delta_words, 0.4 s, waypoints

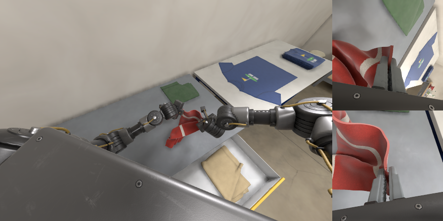R 232 633 382, 8 76 65, 81 -43 40, 7. L 101 639 475, 42 69 60, 39 -73 57, 3. Base. Head 20 54. Camera 1626, 0 81 58, 100 0 0

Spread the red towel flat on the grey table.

R right 10 up 1 away 3 ccw 3 tipright 5 open 1 L up 3 near 2 ccw 2 close 2 B500500500 E499500
